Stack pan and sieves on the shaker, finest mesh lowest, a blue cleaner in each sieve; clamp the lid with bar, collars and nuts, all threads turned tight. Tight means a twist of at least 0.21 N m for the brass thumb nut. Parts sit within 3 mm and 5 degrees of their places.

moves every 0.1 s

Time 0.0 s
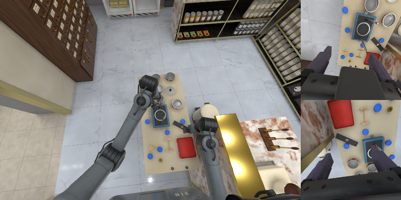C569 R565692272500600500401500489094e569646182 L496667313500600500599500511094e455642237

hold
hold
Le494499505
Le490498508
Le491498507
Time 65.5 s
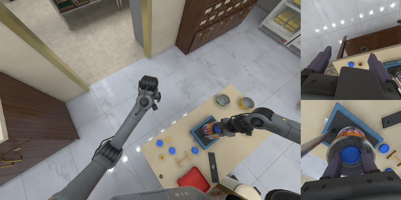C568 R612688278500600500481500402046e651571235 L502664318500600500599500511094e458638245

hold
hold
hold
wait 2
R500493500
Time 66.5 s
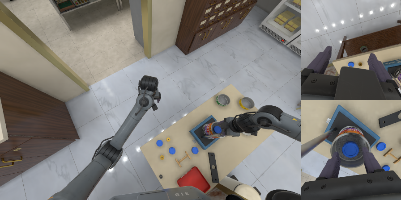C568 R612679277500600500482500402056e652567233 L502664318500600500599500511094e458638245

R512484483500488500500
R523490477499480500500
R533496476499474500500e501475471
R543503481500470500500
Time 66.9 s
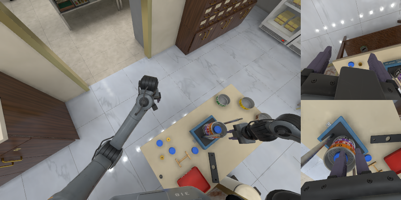C568 R624675268500600500516500401019e652556222 L502664318500600500599500511094e458638245

R549509487500467500500
R553514492500466500500
R555518496500467500500
R555521498500467500500
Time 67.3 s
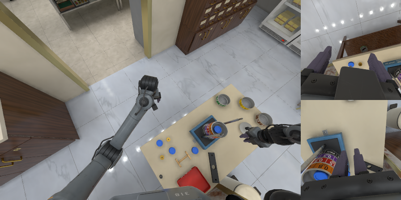C568 R648682265500600500562500421019e652552219 L502663318500600500599500511094e458638245

R554525500500467500500
R552528502501469500500
R551530503501469500500
R550531504500469500500
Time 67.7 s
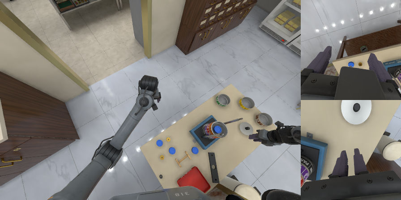C568 R671695265499600500591501460019e653561226 L502663318500600500599500511094e458638245

R548531506500470499500
R543527506500473499500
R535522505500478499500
R525514504500484499500
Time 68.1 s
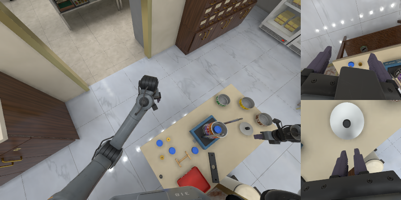C568 R689706268500600500600500496019e650577235 L502663318500600500599500511094e458638245

R515508503500490500500
R507504502
hold
R500500500500500499500
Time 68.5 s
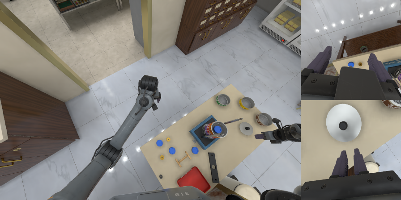C568 R692707268500600500600500502019e649582237 L502663318500600500599500511094e458638245

hold
hold
B500499501
B497495508
B492486522
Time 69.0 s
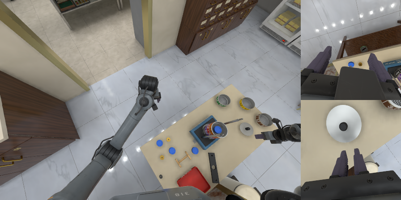C568 R691707269500600500600500503019e649581238 L502663318500600500599500511094e458638245

B487475538
B483466551
B479460560
B477456566
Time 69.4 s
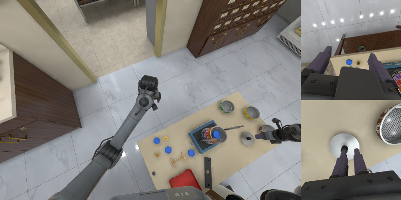C568 R691709268500600500600500505019e650583235 L500665312500600500599500513094e458640238

B477455569
B478457566
B480460561
B483466551
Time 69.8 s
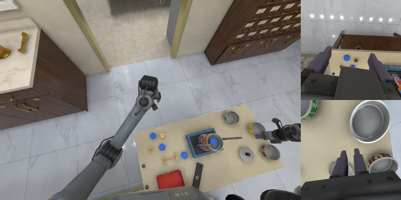C569 R691711266500600500600500506019e650585234 L500667310500600500599500514094e459642236

B487475538
B492485523
B497495509
hold
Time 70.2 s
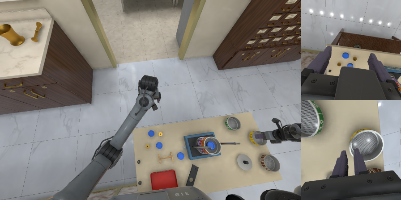C569 R689709264500600499600500503019e646583233 L499665313500600500599500511094e455640240

hold
hold
hold
hold
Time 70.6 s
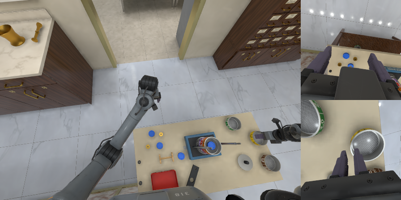C569 R689709264500600500600500503019e646583233 L499665313500600500599500511094e455640240

hold
R500506498
R501512497
R501515496
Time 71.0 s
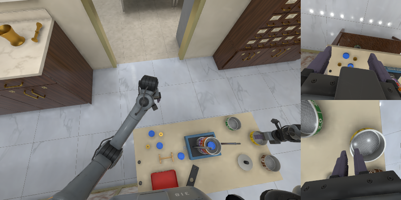C569 R689712264500600500600500503019e646586233 L499665313500600500599500511094e455640240

R501514496
R501508498
hold
hold
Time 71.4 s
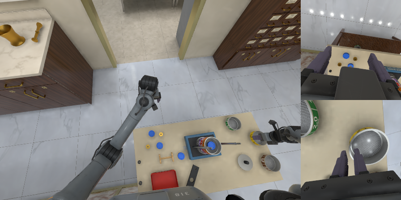C569 R689715263500600500600500503019e645589234 L499665313500600500599500511094e455640240

hold
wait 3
R499500499
hold
hold
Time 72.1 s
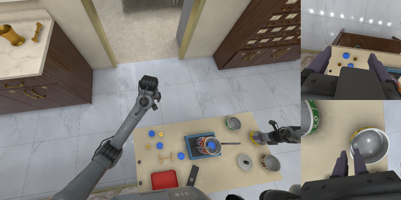C569 R689715262500600500600500503019e645589234 L499665313500600500599500511094e455640240

hold
R500506500
R500513500
R499518500
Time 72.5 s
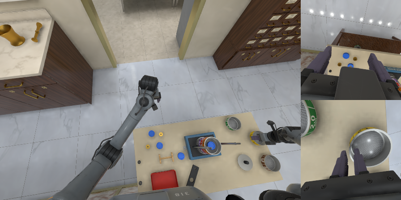C569 R689719262500600499600500503019e643592235 L499665313500600500599500511094e455640240

R499519500501500500481
R500514500
R500507500
R501502501
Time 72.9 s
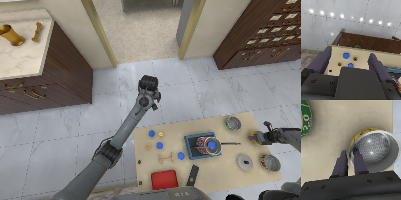C569 R689724262500600500600500503014e640599236 L499665313500600500599500511094e455640240

hold
hold
hold
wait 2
R499495500
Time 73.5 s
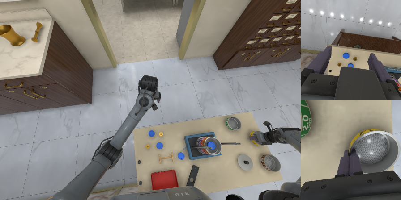C569 R689724262500600500600500503005e640599237 L499665313500600500599500511094e455640240

R498489500
R492481503500502500500
R480475506499505500500
R466470509499508500500
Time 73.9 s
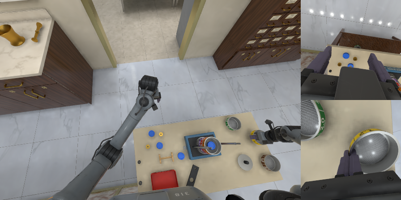C569 R682715264500600500600500497005e645588233 L499665313500600500599500511094e455640240

R455468512500509500500
R448468514500510500500
R445469515500512501500
R446469516500512501500
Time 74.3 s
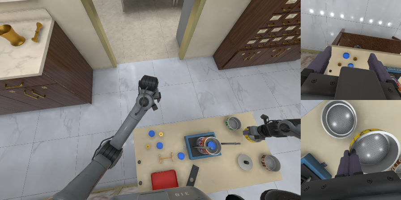C569 R659701270501600500598499481005e649571228 L499665313500600500599500511094e455640240

R446469518500513501500
R447469520500515501500
R448469520499517501500
R446472517499518500500
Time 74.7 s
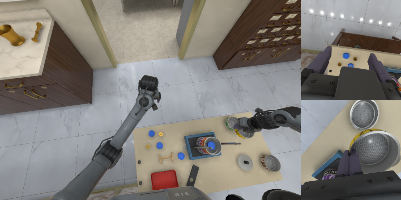C569 R636687278500600500591500458005e650566226 L499665313500600500599500511094e455640240

R443476513500519500500
R441479508500520500500
R440480504500521500500
R441481499500521500500
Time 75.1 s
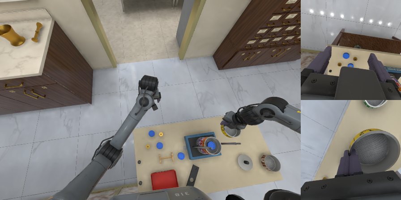C569 R610677281501600500573500432005e649570230 L499665313500600500599500511094e455640240

R445483494500521501500
R455488486499519501500
R466493479499517500500
R477498471500515500500
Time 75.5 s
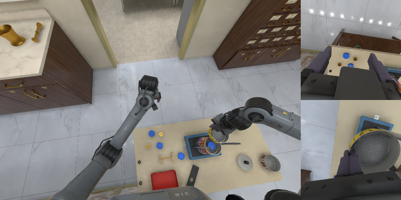C569 R591672274500600500552500414005e647576235 L499665313500600500599500511094e455640240

R487503465500513500500
R495508467499509500500
R500510474499506500500
R501510486
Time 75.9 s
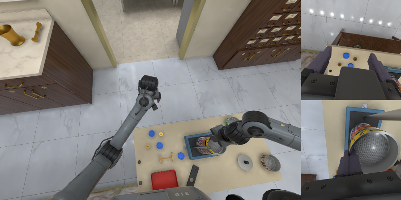C569 R589676261500600500540500409005e648573232 L499665313500600500599500511094e455640240

R501510495
R500506499
hold
hold
hold
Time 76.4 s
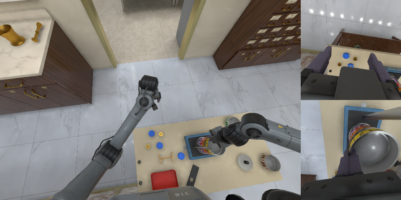C569 R589678260500600500541500409005e648574232 L499665313500600500599500511094e455640240

R500501501
R500503501
R500505501
R501505500
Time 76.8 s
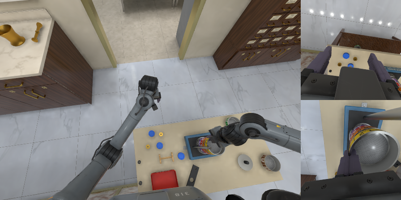C569 R589680260500600500540500409005e648575232 L499665313500600500599500511094e455640240

R500505500
R500505500
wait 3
R500500500500500500511
hold
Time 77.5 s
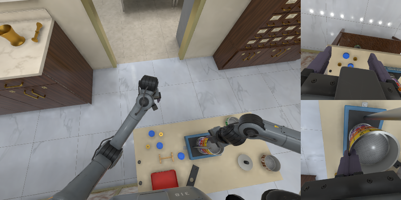C569 R589681260500600500541500409005e648576232 L499665313500600500599500511094e455640240

hold
hold
hold
hold
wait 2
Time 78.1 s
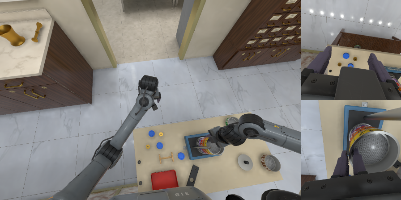C569 R589681260500600500541500409016e648576232 L499665313500600500599500511094e455640240

R500494500
R500487500
R500482500
R499481501500500500540
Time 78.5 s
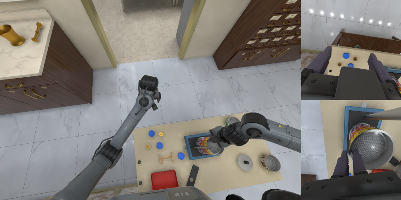C569 R589676260500600500541500409016e648573231 L499665313500600500599500511094e455640240

R493484507500500500540
R484489513500500500540
R471494518500500500540e488529531
R461500520500501500540e480537543
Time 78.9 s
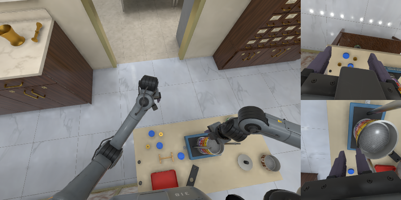C569 R582671265500600500540500409034e646579238 L499665313500600500599500511094e455640240

R454509515500501500532e472537550
R450518506e466532552
R449526497e460526551
R449532490e455521550
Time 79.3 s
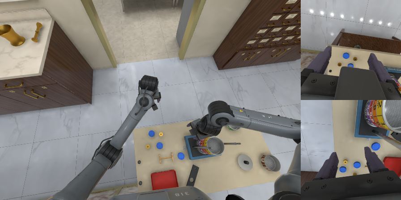C569 R560679269500600500540500408066e631594261 L499665313500600500599500511094e455640240

R450535485e450517547
R452537482e446515542
R454538480e446523529
R456539479500499500500e450533514
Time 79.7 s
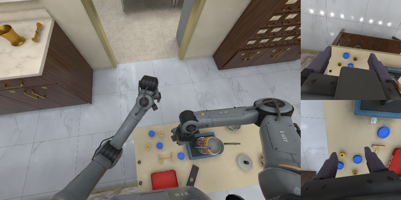C569 R539695261500600500540500408066e607603278 L499665313500600500599500511094e455640240

R458541477e454538502
R461541477e458535496
R468536480e468531490
R475530483e477527486
